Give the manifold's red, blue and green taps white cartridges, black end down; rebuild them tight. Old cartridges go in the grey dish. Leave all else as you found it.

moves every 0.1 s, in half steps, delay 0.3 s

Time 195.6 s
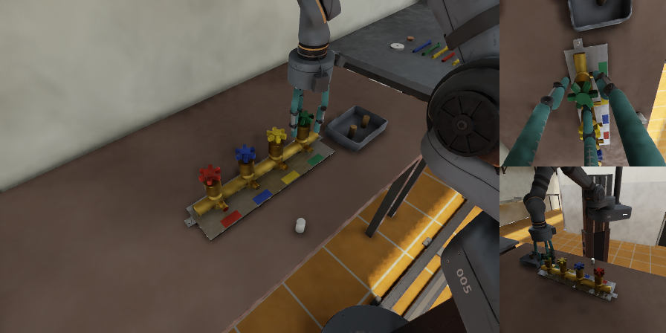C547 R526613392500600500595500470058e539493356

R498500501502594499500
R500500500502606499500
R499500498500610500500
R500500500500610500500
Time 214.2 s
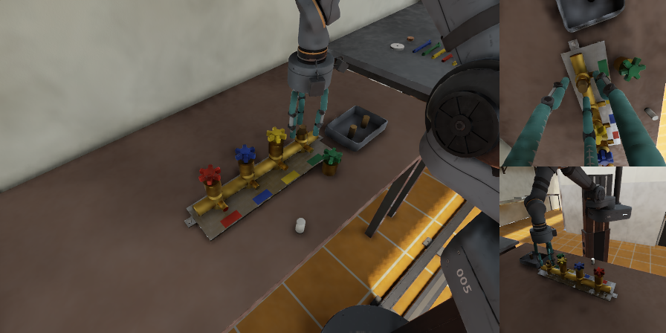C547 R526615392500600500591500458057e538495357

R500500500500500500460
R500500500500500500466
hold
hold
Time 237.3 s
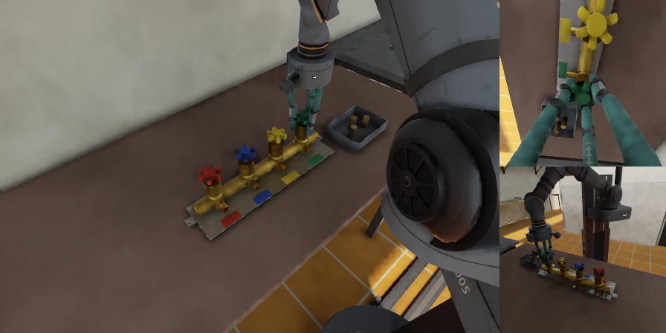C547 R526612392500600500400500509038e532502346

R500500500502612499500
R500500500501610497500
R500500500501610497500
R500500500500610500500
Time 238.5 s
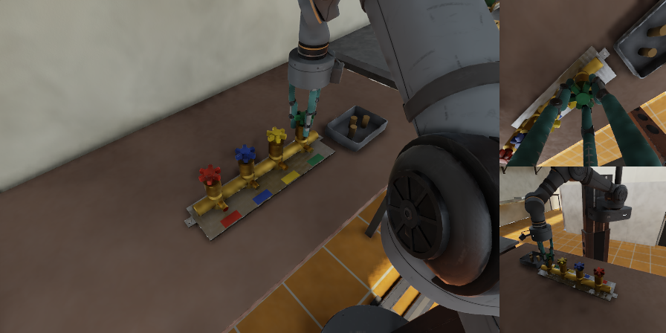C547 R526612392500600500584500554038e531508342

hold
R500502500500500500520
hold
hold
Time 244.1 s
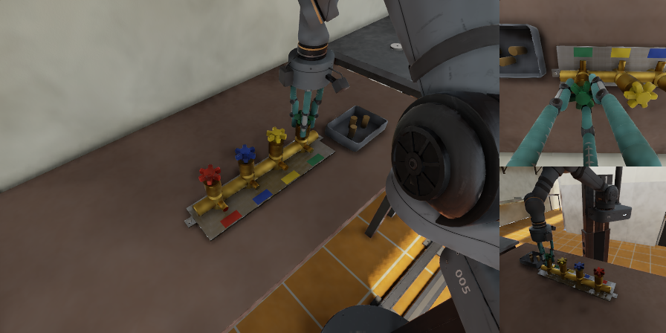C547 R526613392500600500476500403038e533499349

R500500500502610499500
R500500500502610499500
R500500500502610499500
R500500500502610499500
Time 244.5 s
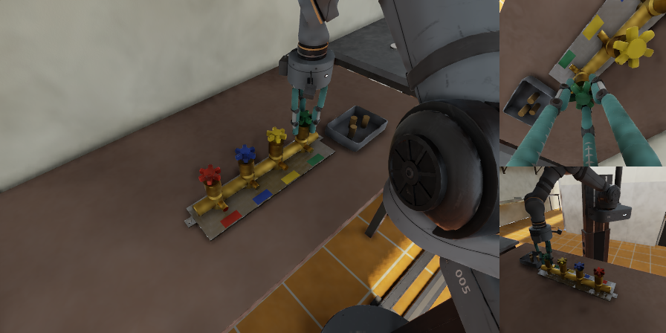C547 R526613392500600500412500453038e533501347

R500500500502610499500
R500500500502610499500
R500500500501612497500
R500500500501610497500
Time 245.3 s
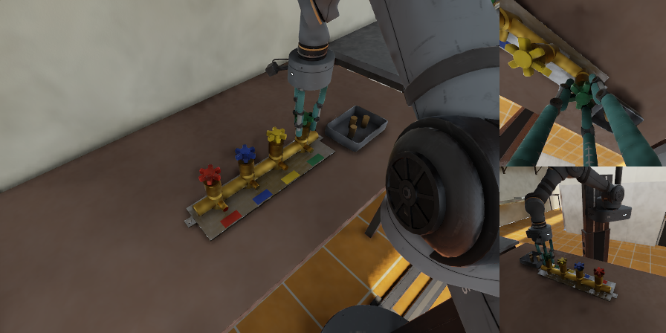C547 R526613392500600500461500592038e532505344

R500500500500610500500
R500500500499610498500
R500500500499608498500
R500500500500598500500
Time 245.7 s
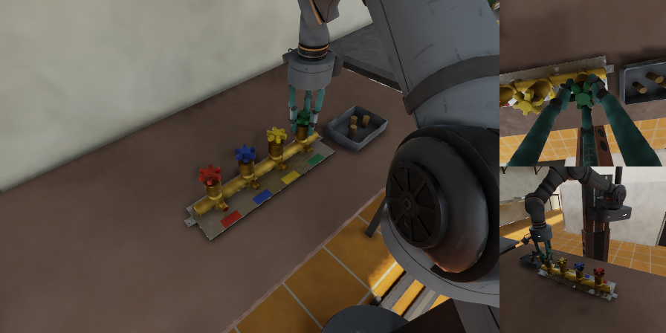C547 R526613392499600500542500591038e531507343

R500500500500570500500
R500500500499532498500
hold
hold
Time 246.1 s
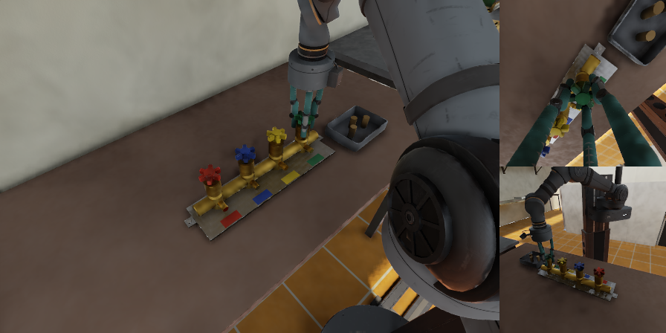C547 R526613392499600500594501535038e531509341

R500500500499500498520
hold
hold
R500500500500500500500
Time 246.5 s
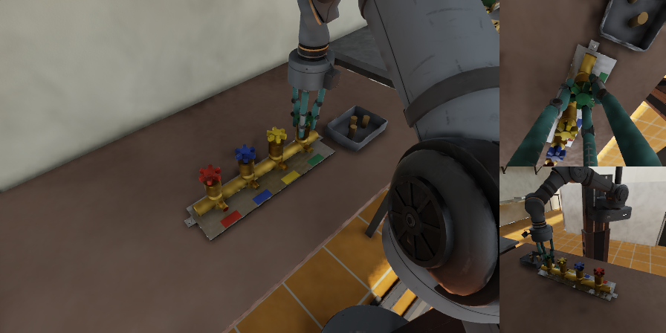C547 R526613392500600500598500521038e531509341

hold
hold
R499500498500494500500
R500500500500462500500
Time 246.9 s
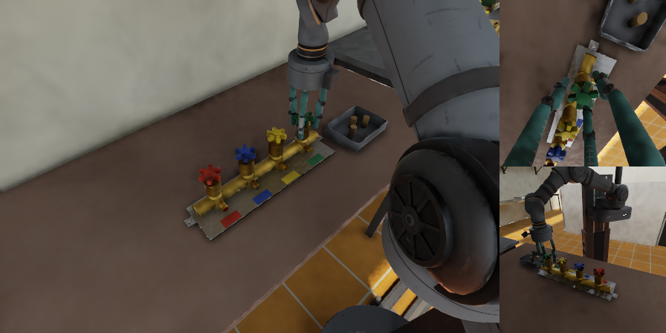C547 R526613392500600500598500521058e531509341

R500500500500428500500
R500500500500406500500
R500500500500396500500
R500500500500390500500
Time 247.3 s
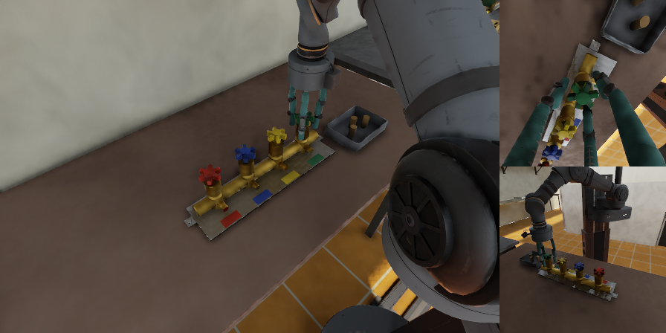C547 R526613392500600500595500532058e531509341

R502500499500388500500
R500500500500390500500
R500500500498390501500
R500500500497390499500
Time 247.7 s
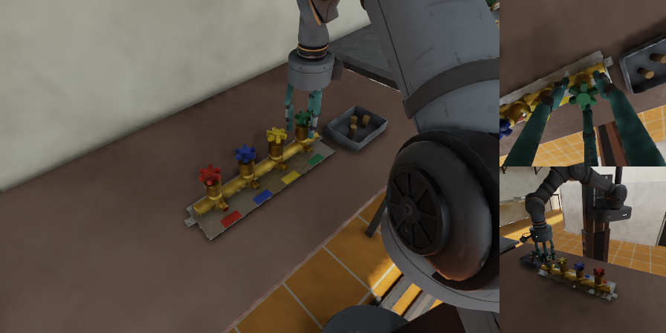C547 R526613392500600500546500589058e531507342

R500500500500390500500
R500500500500390500500
R500500500500388500500
R500500500498388501500e502498505
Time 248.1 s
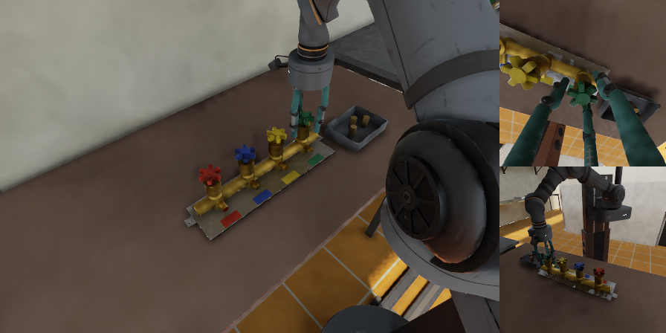C547 R526613392500600500466500594058e531505344

R500500500498390501500
R500500500500390500500
R500498500500390500500
R500500500500390500500
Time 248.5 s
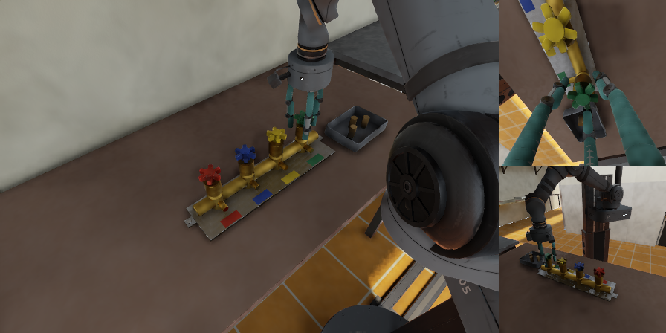C547 R526613392500600500407500538058e532503345

R500500500500390500500
R500500500498388501500
R500500500497388499500
R500500500500390500500
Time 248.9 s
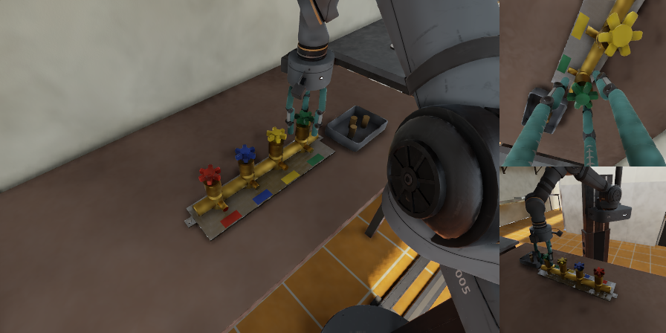C547 R526613392500600500409500458058e532501347

R500500500500390500500
R500500500500390500500
R500500500500390500500
R500500500500400500500
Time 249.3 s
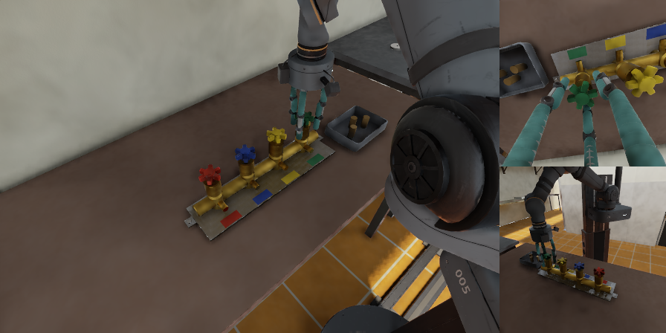C547 R526613392500600500471500404058e533499348

R500500500497414499500
R500500500500448500500
R500500500500482500500
hold
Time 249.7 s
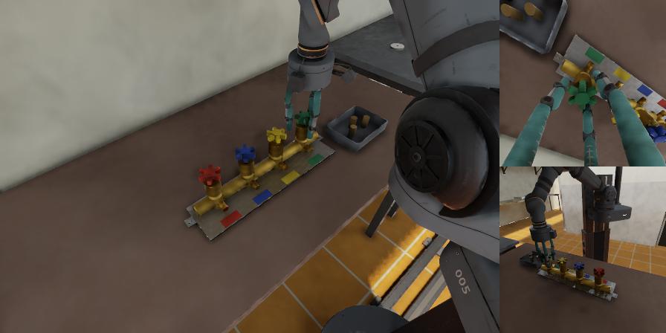C547 R526613392500600500548500412058e534497350

hold
R500500500500502500460
R500500500500500500460
R500500500500500500460
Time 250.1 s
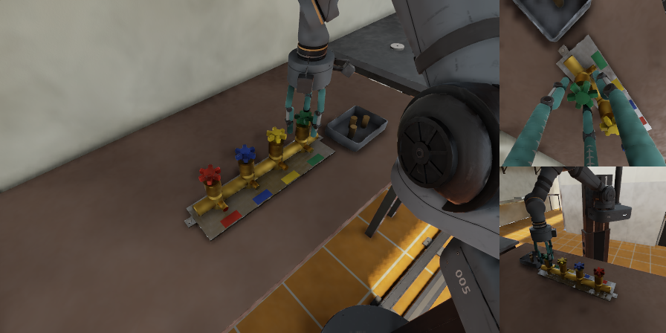C547 R526613392500600500567500426058e534497351

R500500500500500500460
R500500500500500500460
R500500500500500500490
R500500500500500500490
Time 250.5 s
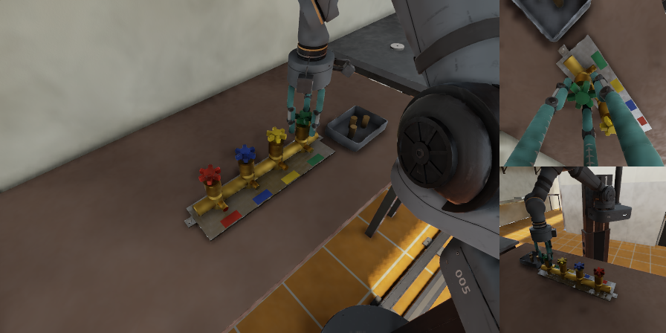C547 R526613392500600500567500426044e534497351

R500500500500500500490
R500500500500506500500
R500500500500536500500
R500500500500572500500
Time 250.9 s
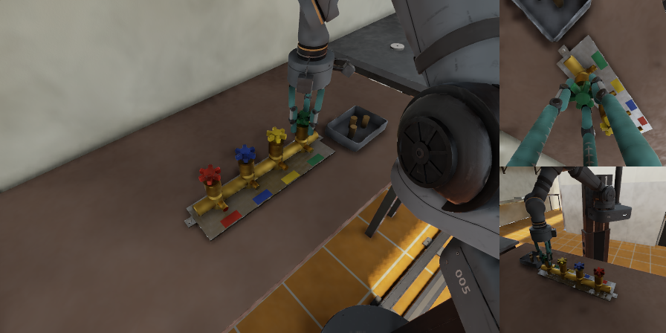C547 R526613392500600500567500426038e534497351

R500500500500594500500
R500500500500606500500
R500500500500610500500
R500500500500612500500
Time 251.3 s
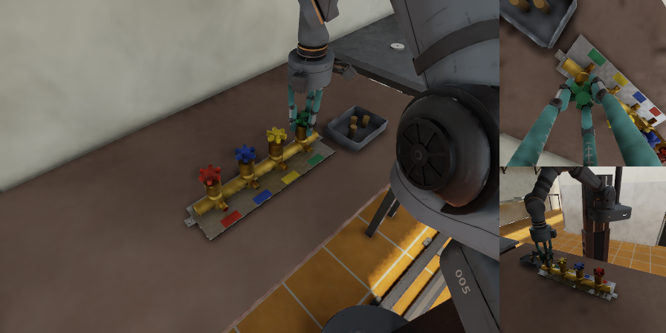C547 R526613392500600500545500410038e534498350

R500500500502610499500e493512484
R500500500502610499500
R499500498502612499500
R500500500502612499500
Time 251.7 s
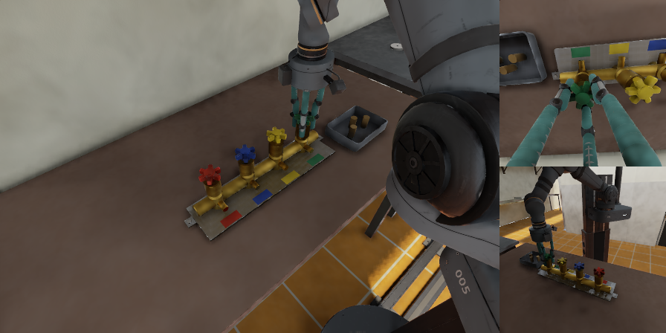C547 R526613392500600500466500406038e533499349

R500500500502610499500
R500500500502610499500
R500500500502612499500
R500500500502610499500
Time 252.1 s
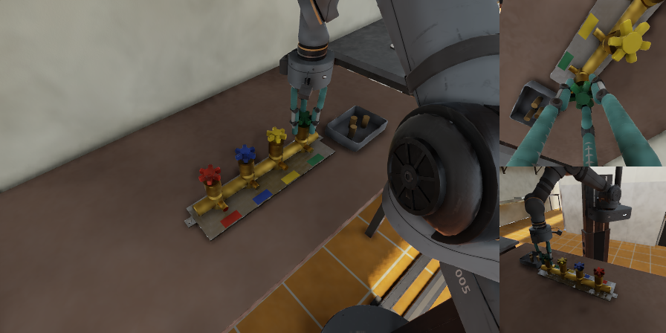C547 R526613392500600500408500462038e532502347

R500500500502610499500
R500500500502612499500
R500500500501612497500
R500500500501610497500
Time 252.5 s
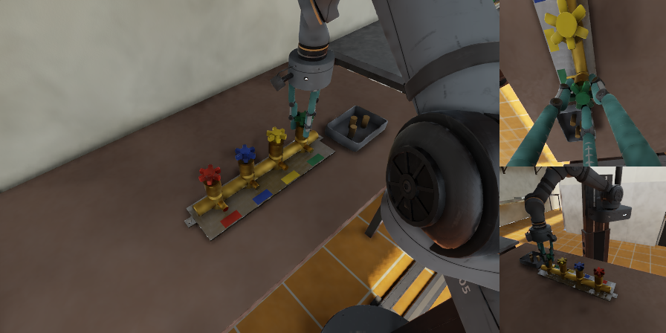C547 R526613392499600500409500542038e532504345

R500500500502610499500
R500500500500612500500
R500500500499612498500
R500500500499612498500
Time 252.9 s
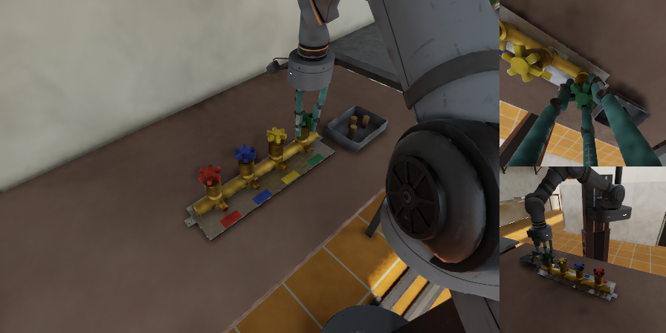C547 R526613392500600500470500595038e532505344

R500500500500610500500
R500500500500608500500
R500500500499600498500
R500500500499588498500
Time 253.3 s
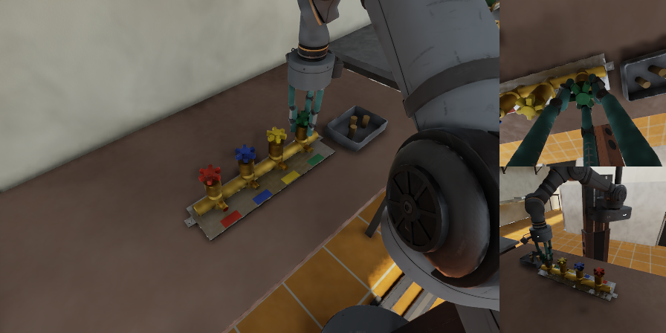C547 R526613392499600500551500586038e531507343

R500500500500554500500
hold
hold
hold
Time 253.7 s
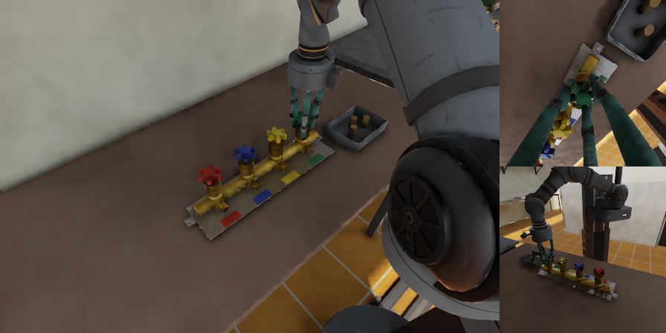C547 R526613392500600500596500529038e531509341

R500500500499500498520
hold
R500500500500500500500
hold
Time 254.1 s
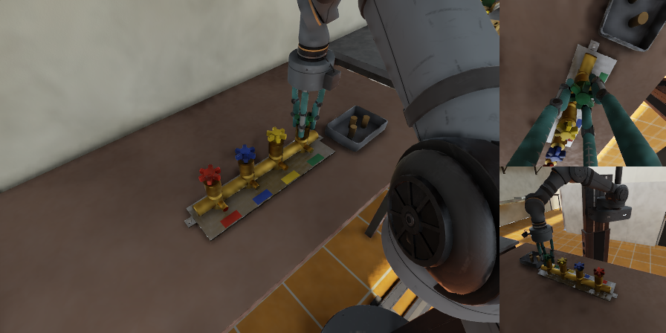C547 R526613392500600500598500521038e531509341

hold
hold
R500500500500486500500
R500500500500464500500
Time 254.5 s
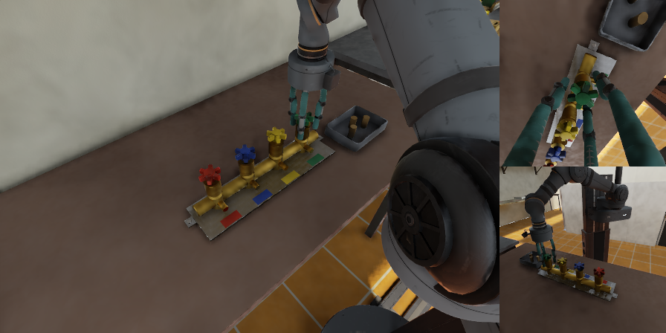C547 R526613392500600500598500521058e531509341

R500500500500436500500
R500500500500408500500
R500500500500394500500
R500500500500390500500
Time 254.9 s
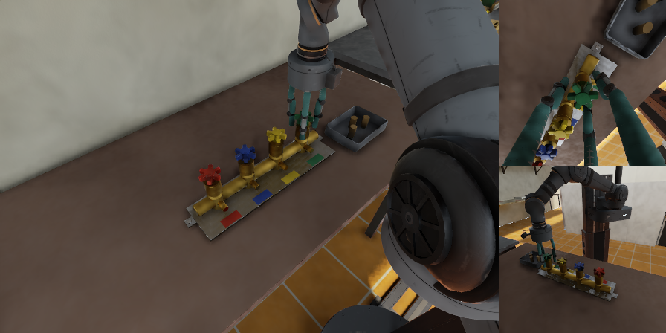C547 R526613392500600500592500539058e531509342

R500500500500390500500
R500500500500390500500
R499500498500390500500
R500500500500388500500e501500502
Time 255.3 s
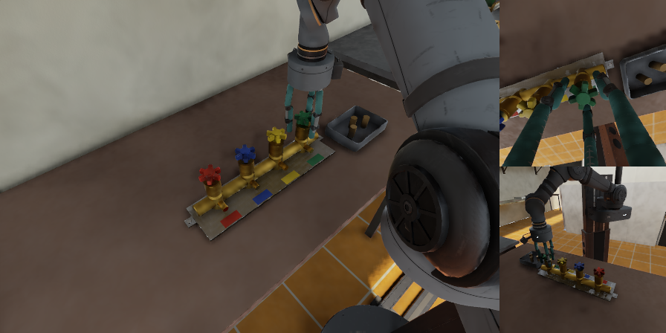C547 R526613392500600500537500593058e531507343

R500500500497390499500
R500500500499390498500
R500500500500390500500
R500500500498390501500
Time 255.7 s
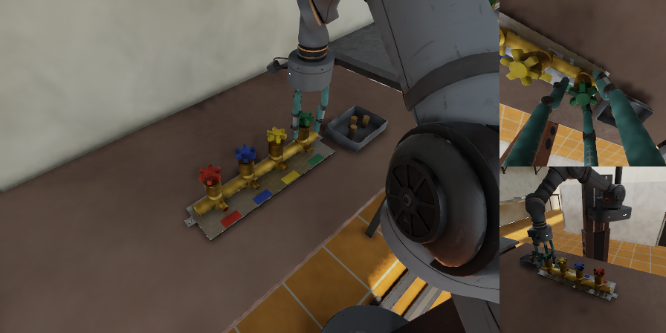C547 R526613392500600500456500590058e531505343

R500500500498390501500
R500500500498388501500
R500500500500390500500
R500500500500390500500
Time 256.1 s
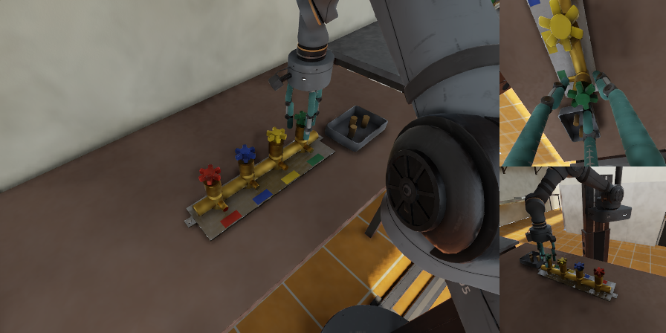C547 R526613392500600500404500529058e532504345

R500500500500390500500
R502500499498390501500
R500500500498400501500
R500500500500422500500
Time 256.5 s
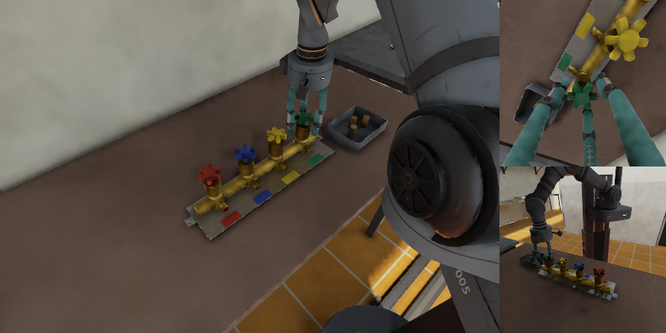C547 R526613392500600500414500448058e532502347

R499500498500450500500
R500500500500478500500
hold
hold
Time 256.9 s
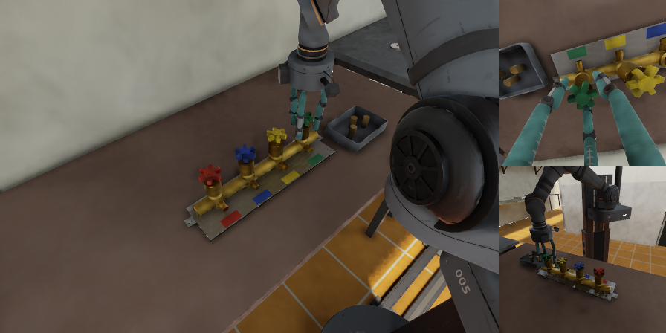C547 R526613392500600500465500407058e533500348

hold
R500500500500500500460
R500500500500500500460
R500500500500500500460
R500500500500502500460
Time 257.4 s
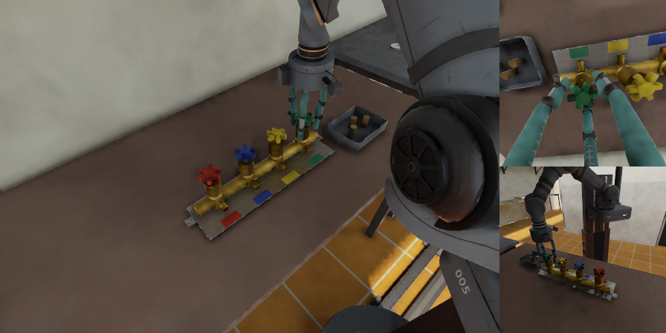C547 R526613392500600500470500405058e533500349

R500500500500500500460
R500500500500500500461
hold
hold
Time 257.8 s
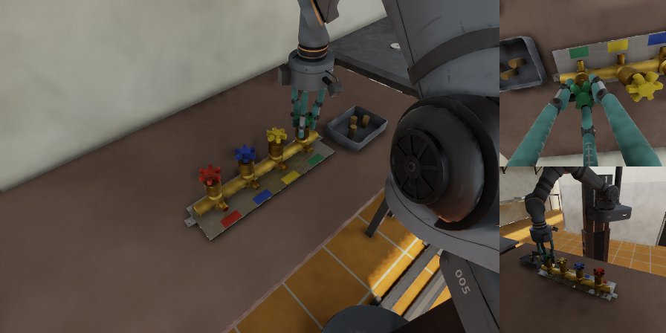C547 R526613392500600500469500405038e533500349

R500500500500512500500
R500500500500534500500
R500500500500562500500
R500500500500588500500
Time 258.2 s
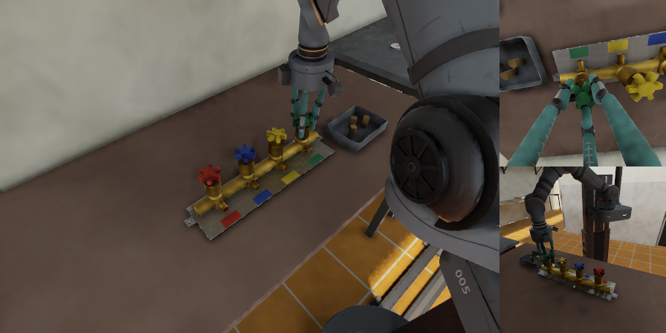C547 R526613392500600500468500405038e533500349

R500500500500604500500
R500500500500610500500
R500500500500610500500
R500500500500612500500
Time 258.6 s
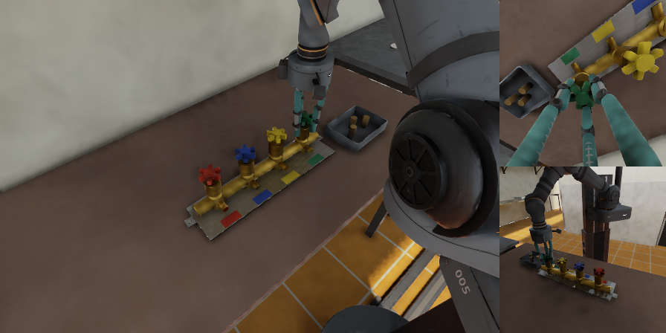C547 R526613392500600500425500434038e533501348

R500500500500610500500
R500500500500610500500
R500500500502610499500
R500500500502610499500
